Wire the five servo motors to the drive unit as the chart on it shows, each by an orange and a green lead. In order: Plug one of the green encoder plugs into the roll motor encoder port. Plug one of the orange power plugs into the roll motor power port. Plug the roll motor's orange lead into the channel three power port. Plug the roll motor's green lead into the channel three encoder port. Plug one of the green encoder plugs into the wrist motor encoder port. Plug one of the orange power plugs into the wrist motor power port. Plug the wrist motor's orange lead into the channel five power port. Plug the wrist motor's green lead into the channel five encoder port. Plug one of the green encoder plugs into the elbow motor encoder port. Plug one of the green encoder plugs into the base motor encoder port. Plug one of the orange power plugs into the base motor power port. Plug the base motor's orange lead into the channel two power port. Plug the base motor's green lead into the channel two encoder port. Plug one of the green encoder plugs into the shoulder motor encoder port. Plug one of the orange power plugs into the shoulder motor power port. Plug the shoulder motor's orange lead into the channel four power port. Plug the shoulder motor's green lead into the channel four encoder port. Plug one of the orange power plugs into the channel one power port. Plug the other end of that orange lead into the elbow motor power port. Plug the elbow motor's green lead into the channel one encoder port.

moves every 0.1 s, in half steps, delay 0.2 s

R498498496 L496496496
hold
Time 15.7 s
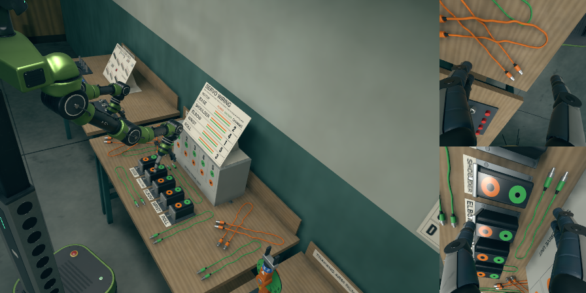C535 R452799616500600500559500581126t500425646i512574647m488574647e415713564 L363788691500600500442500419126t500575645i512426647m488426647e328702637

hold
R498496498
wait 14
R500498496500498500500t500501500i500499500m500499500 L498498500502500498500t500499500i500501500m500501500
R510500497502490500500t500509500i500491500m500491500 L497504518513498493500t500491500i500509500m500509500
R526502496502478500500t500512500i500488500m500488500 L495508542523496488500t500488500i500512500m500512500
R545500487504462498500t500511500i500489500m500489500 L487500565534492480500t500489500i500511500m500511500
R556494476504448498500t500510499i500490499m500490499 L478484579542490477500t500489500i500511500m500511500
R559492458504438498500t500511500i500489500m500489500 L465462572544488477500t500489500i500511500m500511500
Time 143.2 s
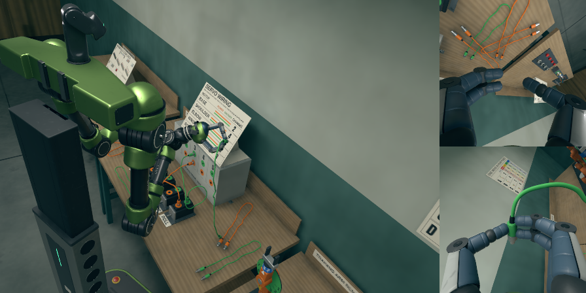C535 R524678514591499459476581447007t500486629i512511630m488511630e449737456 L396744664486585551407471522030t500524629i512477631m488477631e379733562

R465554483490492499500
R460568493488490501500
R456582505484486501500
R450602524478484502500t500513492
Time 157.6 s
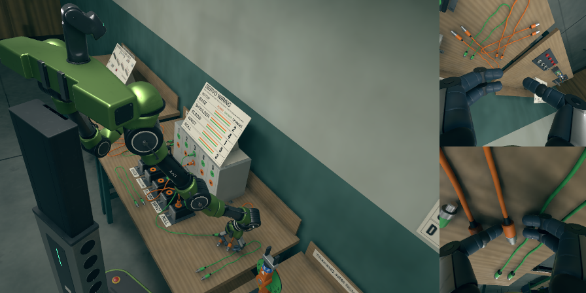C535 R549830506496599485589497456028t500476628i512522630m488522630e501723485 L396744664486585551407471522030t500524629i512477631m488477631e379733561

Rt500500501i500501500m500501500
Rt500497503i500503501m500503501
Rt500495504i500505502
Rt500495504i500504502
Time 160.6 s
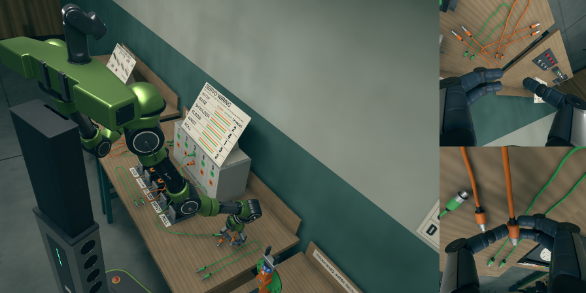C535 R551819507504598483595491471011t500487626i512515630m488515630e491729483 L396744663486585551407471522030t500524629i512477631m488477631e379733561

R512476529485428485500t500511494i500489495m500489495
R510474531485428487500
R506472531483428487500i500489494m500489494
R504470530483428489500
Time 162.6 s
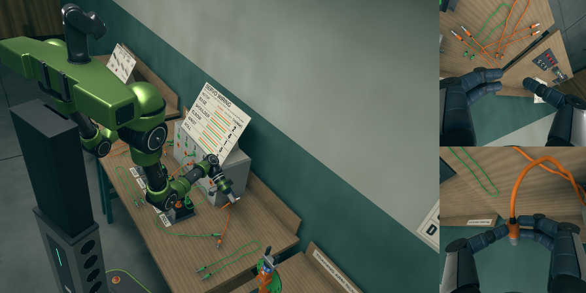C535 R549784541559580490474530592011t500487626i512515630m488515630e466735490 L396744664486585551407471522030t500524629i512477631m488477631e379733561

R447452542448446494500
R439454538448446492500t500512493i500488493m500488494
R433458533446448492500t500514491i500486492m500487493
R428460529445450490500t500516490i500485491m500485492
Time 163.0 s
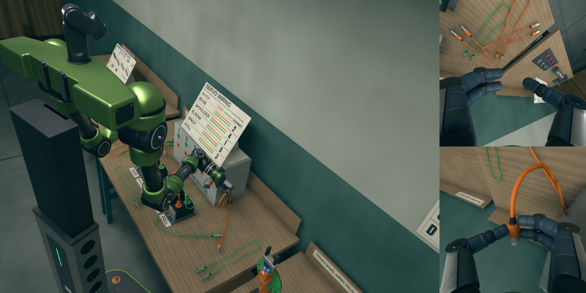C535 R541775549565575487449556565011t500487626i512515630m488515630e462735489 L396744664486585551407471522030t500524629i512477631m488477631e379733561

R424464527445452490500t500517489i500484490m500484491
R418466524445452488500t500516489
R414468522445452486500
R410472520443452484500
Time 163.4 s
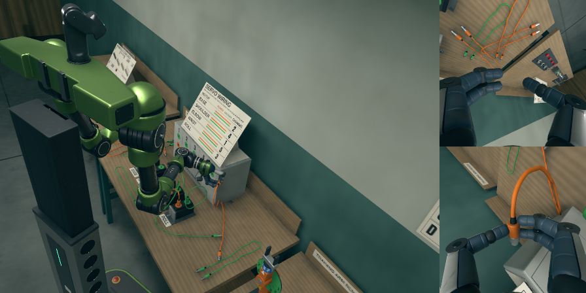C535 R529768555573566484438574526010t500487626i512515630m488515630e457737485 L396744664486585551407471522030t500524629i512477631m488477631e379733561

R408476517443454482500
R405478517443454482500
R403482517445454480500
R401488515445454480500
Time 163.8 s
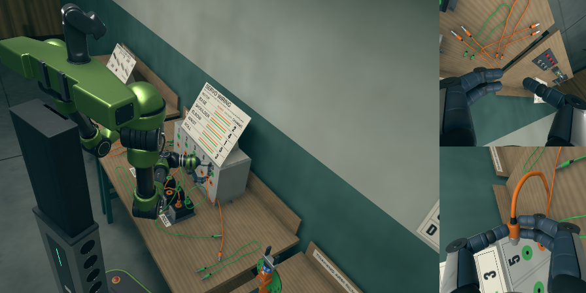C535 R513764558583553486445581482010t500488626i512515630m488515630e453737478 L396744664486585551407471522030t500524629i512477631m488477631e379733561

R401494513443454478500
R401496513443454478500
R403500511443456478500
R405504511446456476500
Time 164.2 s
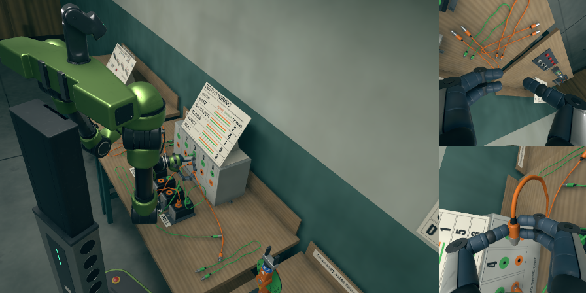C535 R496761562592538495466574442010t500488626i512515630m488515630e453738471 L396744664486585551407471522030t500524629i512477631m488477631e379733562

R409508511446456476500
R411512512444456476500
R415514512444456476500
R415518514444456476500
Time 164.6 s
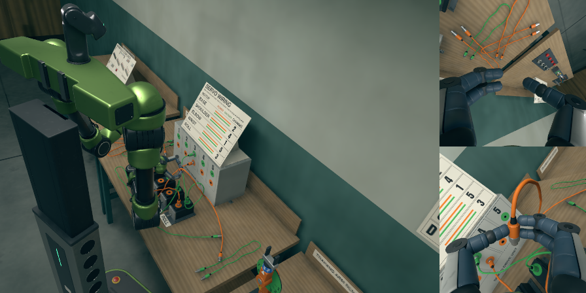C535 R480762564596525509495553415010t500488626i512515630m488515630e454738466 L396744664486585551407471522030t500524629i512477631m488477631e379733562

R417522516446456474500
R419528516450456474500
R435546513461462479500
R455564509473472486500
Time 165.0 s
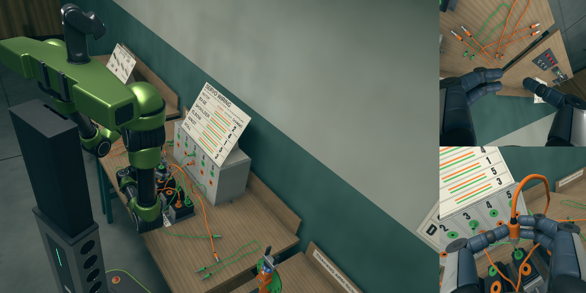C535 R465764568595516528524521405010t500488626i512515630m488515630e457737462 L396744664486585551407471522030t500524629i512477631m488477631e379733562

R477580506484484493500
R492590503
R502594500t500515491i500483489
R506594500
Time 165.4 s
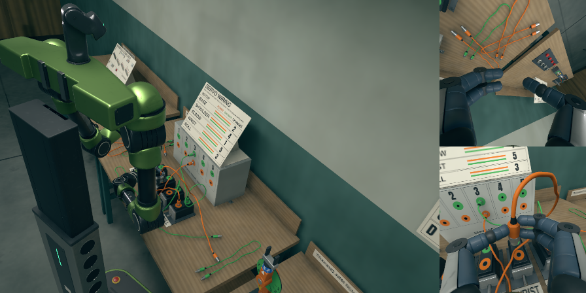C535 R457776570591513540540503408010t500488626i512515630m488515630e457737463 L396744664486585551407471522030t500524629i512477631m488477631e379733562

R516592503
R525584510
R541566515
R549544518
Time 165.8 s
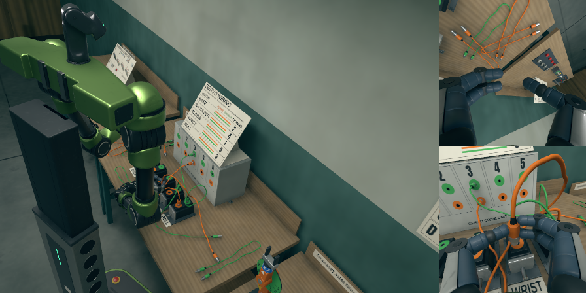C535 R459792571591513540540503409010t500488626i512515630m488515630e453738469 L396744664486585551407471522030t500524629i512477631m488477631e379733562

R539522513
hold
R506502500t500512493i500486491m500487492
Rt500510496i500488493m500489494
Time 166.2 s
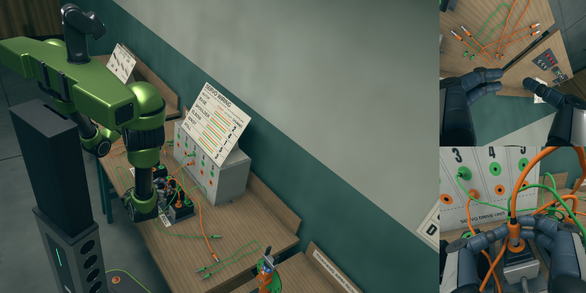C535 R466799574591513540540503409010t500488626i512515630m488515630e451738474 L396744664486585551407471523030t500524629i512477631m488477631e379733562

hold
Rt500510495
hold
hold
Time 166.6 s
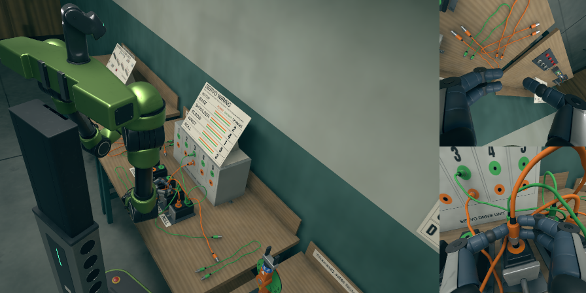C535 R466800574590513540540503409011t500487627i512515630m488515630e451738475 L396744664486585551407471522030t500524629i512477631m488477631e379733562

R500498498
hold
hold
R500500498498500498500
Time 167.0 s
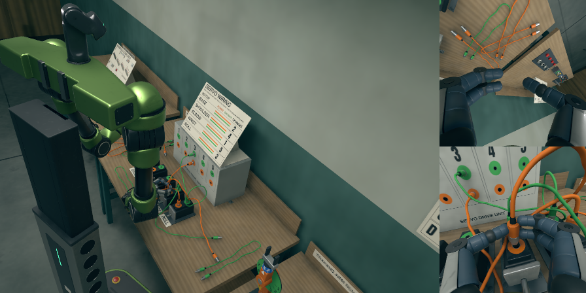C535 R466800574590513540540503409011t500486627i512515630m488515630e451738475 L396744664486585551407471523030t500524629i512477631m488477631e379733562

R500502498492500495500
R500506500486500493500
R500510498488500493500
R500510498
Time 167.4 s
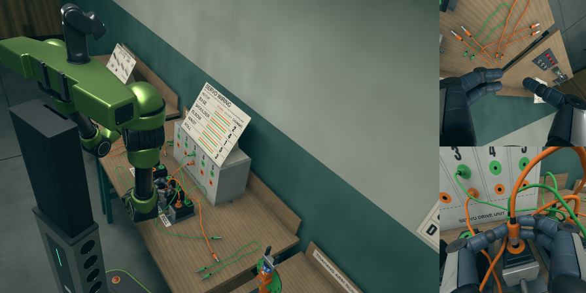C535 R467800574591513540540500409011t500486627i512515630m488515630e451738475 L396744664486585551407471523030t500524629i512477631m488477631e379733562

R502510498
R502508500
R504508500t500512493
R502506500
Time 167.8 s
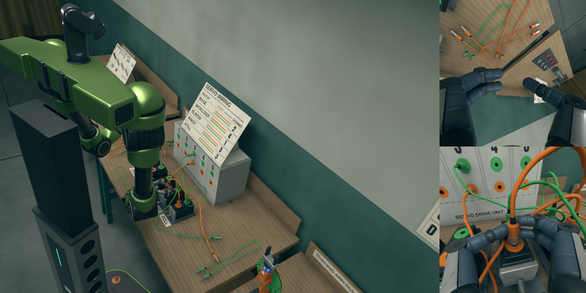C535 R467802574591512540540495409011t500486627i512515630m488515630e450738476 L396744664486585551407471523030t500524629i512477631m488477631e379733562

hold
R500504498
R500504498t500513492i500487492m500488494
Rt500515490i500485491m500486493
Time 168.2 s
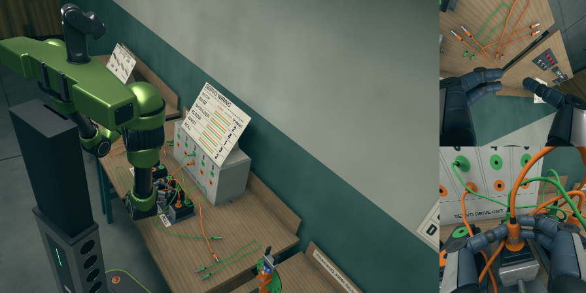C535 R467803574591512540540495409011t500487627i512515630m488515630e449737477 L396744664486585551407471522030t500524629i512477631m488477631e379733562

Rt500517488i500484489m500485491
hold
Rt500516489i500484490
hold
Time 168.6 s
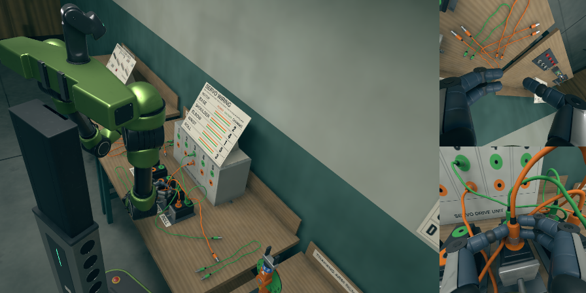C535 R467803574591512540540495409010t500487626i512515630m488515630e449737478 L396744664486585551407471523030t500524629i512477631m488477631e379733562

R500504498
R500512498
R500518498
R500522498
R500522498
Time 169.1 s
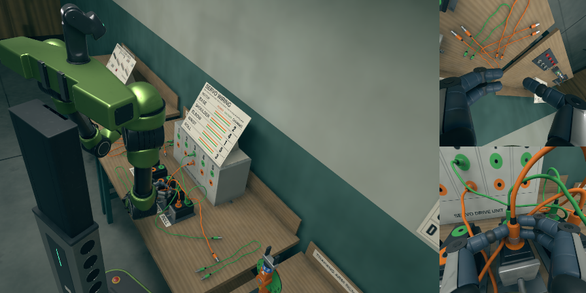C535 R467804574591512540540495409010t500487626i512515630m488515630e449737478 L396744664486585551407471522030t500524629i512477631m488477631e379733562

hold
R502510496
R502506496
R502500496
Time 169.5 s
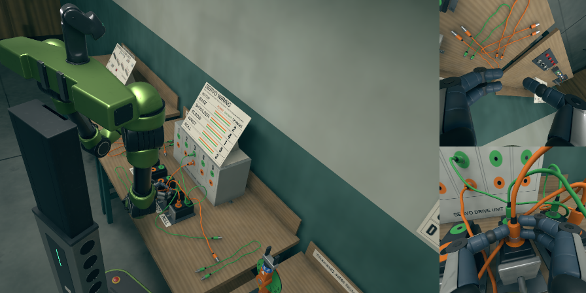C535 R467805574591512540540495409011t500488626i512516630m488516630e448737481 L396744663486585551407471523030t500524629i512477631m488477631e380732562

R500494498
R500492498
hold
hold
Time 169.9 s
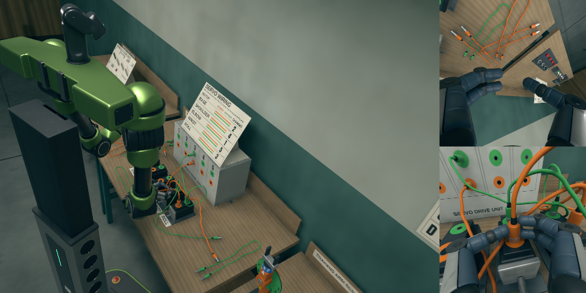C535 R467805574591513540540495409010t500488626i512515630m488516630e449737479 L396744664486585551407471523030t500524629i512477631m488477631e380733562

hold
hold
hold
hold
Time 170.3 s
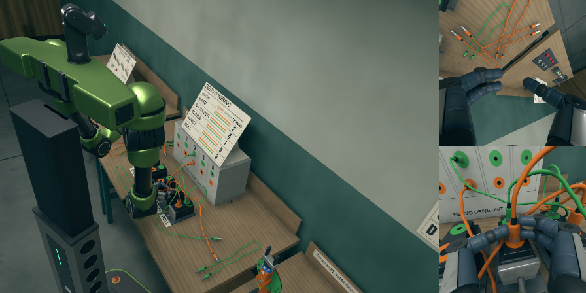C535 R467805574591512540540495409010t500488626i512515630m488516630e449737479 L396744664486585551407471522030t500524629i512477631m488477631e379733562

hold
hold
hold
hold
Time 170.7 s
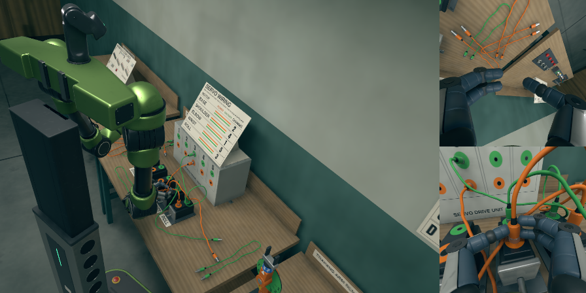C535 R467805574591512540540495409010t500488626i512515630m488516630e449737479 L396744664486585551407471523030t500524629i512477631m488477631e379733562

hold
R500498498t500514491i500486493m500486493
R500500498t500506497i500494498m500494498
Rt500499500i500500501m500500501
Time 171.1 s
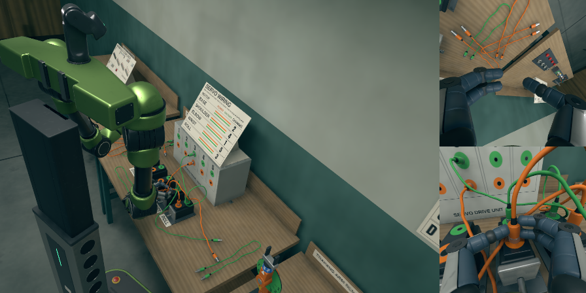C535 R467805574591512540540495409010t500488626i512515630m488516630e449737479 L396744664486585551407471523030t500524629i512477631m488477631e379733561

R496498496t500498500i500501500m500502500
R475492486t500497500i500503499m500503499
R454482477t500497500i500504499m500503499
R450458474t500493501i500506499m500505499
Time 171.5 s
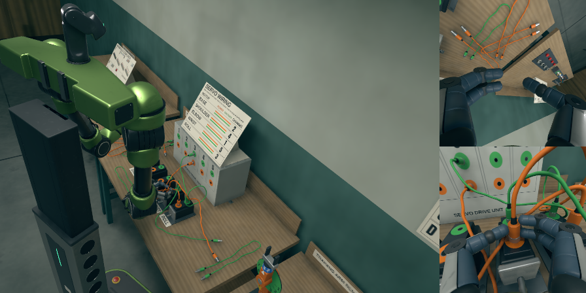C535 R467804574591512540540495409014t500486626i512517631m488518631e449737479 L396744664486585551407471523030t500524629i512477631m488477631e379733561

R461432479t500493502i500505500m500504500
R475410486t500494502
R483398489t500496502
R489392491
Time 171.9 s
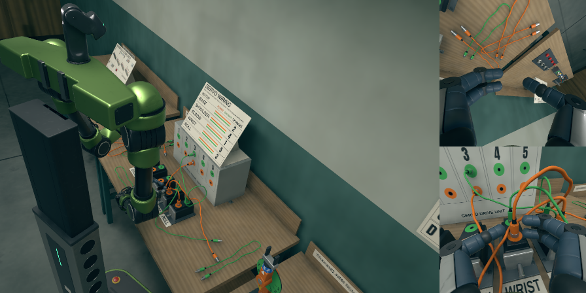C535 R459796571591512540541495409026t500479627i512522630m488522630e450738474 L396744664486585551407471523030t500524629i512477631m488477631e379733562

R493390491504502500500
R511396481518508505500
R535406466533516510500
R558420452551524518500
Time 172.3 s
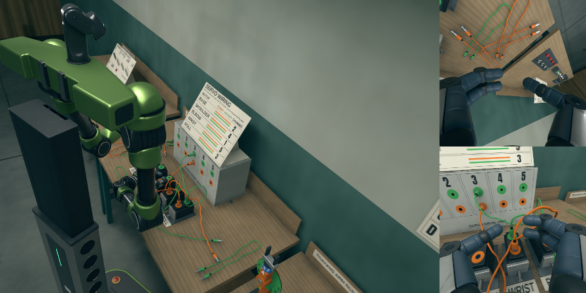C535 R457778570591513539540497408029t500476629i512523630m488522630e456738465 L396744664486585551407471523030t500524629i512477631m488477631e379733562

R572432443561532520500
R581442436563540523500
R585448430558548524500
R586456424554554526500
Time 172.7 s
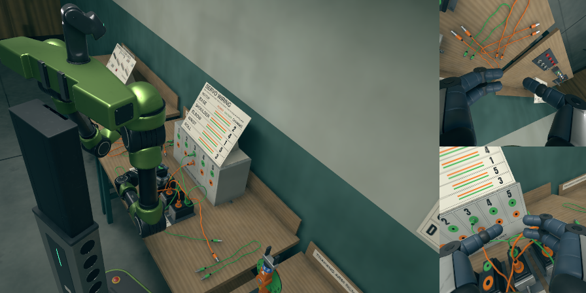C535 R467764562595514529525527407029t500476629i512523630m488522630e460737458 L396744664486585551407471523030t500524629i512477631m488477631e379733562

R586464420550558528500
R586472418550558528500
R584476416550558526500
R582480416552556524500
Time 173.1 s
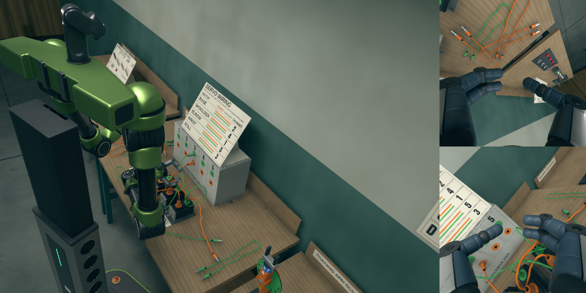C535 R482757548597525505490556418029t500476629i512523630m488522630e460736454 L396744664486585551407471523030t500524629i512477631m488477631e379733562

R580482418554556524500
R580486418555556522500
R578486415553558522500
R576486415553558522500
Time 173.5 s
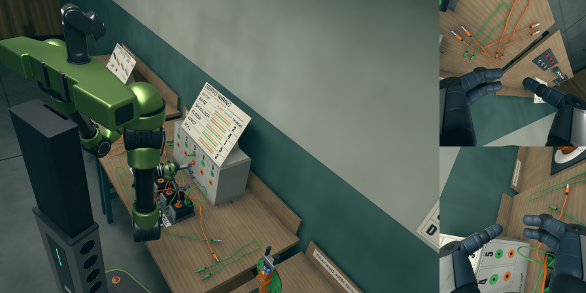C535 R497754534589542484457573447029t500476629i512523630m488522630e458736450 L396744664486585551407471523030t500524629i512477631m488477631e379733562

R574488415553558522500
R572488415553558520500
R571488413553558518500
R569488413553558518500
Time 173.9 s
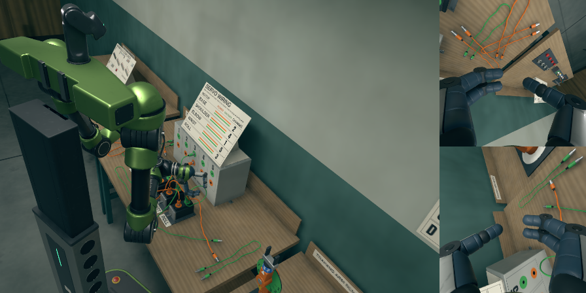C535 R510753520574561472435575490029t500476629i512523630m488522630e453735447 L396744664486585551407471523030t500524629i512477631m488477631e379733562

R565490410553558516500
R562490414551556514500
R556492420547552513500
R547492431539544511500
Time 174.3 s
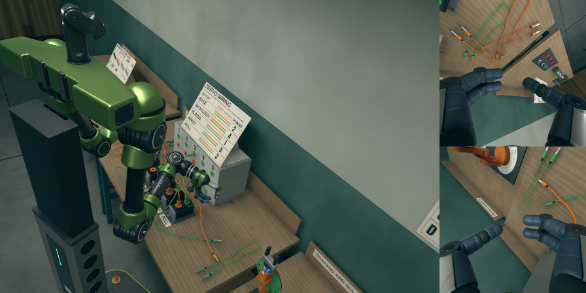C535 R521751505556578471431563535029t500476629i512523630m488522630e445735448 L396744664486585551407471523030t500524629i512477631m488477631e379733562

R536494446532536506500
R523496466520522503500
hold
hold
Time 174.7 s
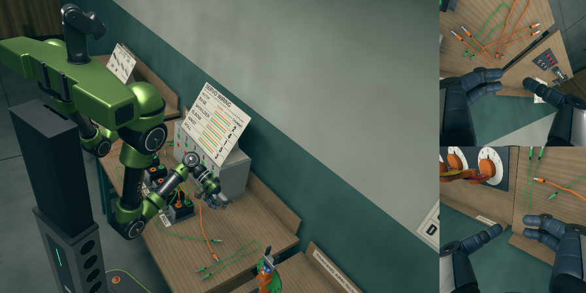C535 R529750494544587478440547565029t500476629i512523630m488522630e440736454 L396744664486585551407471523030t500524629i512477631m488477631e379733562

hold
hold
B501502500
B506509500
B513518500
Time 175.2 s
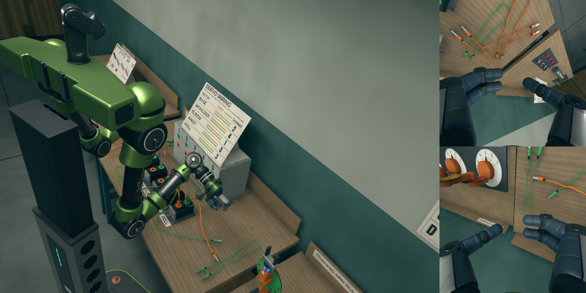C535 R529750493543588479441545567029t500476629i512523630m488522630e440736455 L396744664486585551407471522030t500524629i512477631m488477631e379733562

B519527500
B524535500
B529543500
B533548500
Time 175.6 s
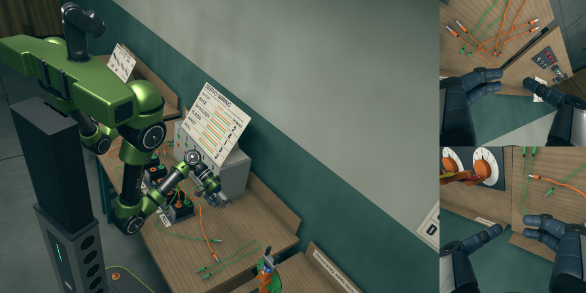C535 R527750500543588479441545568029t500476629i512523630m488522630e437736464 L394743670486585551407471522030t500524629i512477631m488477631e377733570

B535551500
B536553500
B536553500
B535551500
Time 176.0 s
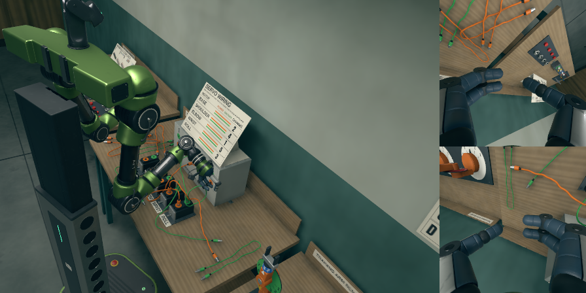C535 R518750525543588479441545567029t500476629i512523630m488522630e429736487 L385744696486585551407471522030t500524629i512477631m488477631e368733593

B533548501
B530544501
B526537500
B520529500
